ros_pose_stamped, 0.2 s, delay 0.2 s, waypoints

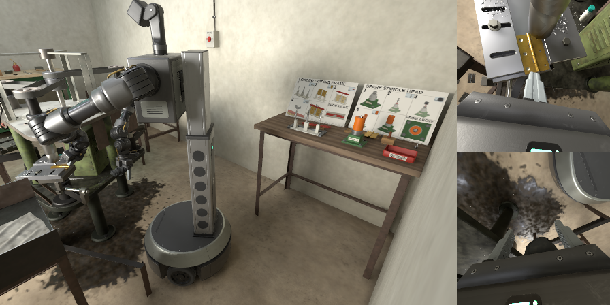R 414 -107 531, 8 13 -99, -86 51 0, 82. L 618 53 703, 62 -17 -77, -26 -96 0, 0. Base. Camera -327 1132 1330, 5 -90 -44, -100 -6 0
right_pose: {position: {x: 0.4141, y: -0.1074, z: 0.5314}, orientation: {x: -0.495, y: 0.866, z: 0.037, w: 0.066}}
right_gripper: {position: 0.0825}
left_pose: {position: {x: 0.6177, y: 0.0528, z: 0.7031}, orientation: {x: 0.932, y: -0.124, z: 0.338, w: 0.046}}
left_gripper: {position: 0.0000}
base: {forward: 0.0000, left: 0.0000, turn_left: 0.000}

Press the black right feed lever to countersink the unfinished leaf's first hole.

right_pose: {position: {x: 0.4161, y: -0.0933, z: 0.5899}, orientation: {x: -0.495, y: 0.866, z: 0.034, w: 0.064}}
left_pose: {position: {x: 0.6180, y: 0.0528, z: 0.7028}, orientation: {x: 0.932, y: -0.124, z: 0.338, w: 0.046}}
left_gripper: {position: 0.0003}
base: {forward: 0.0003, left: 0.0000, turn_left: 0.000}
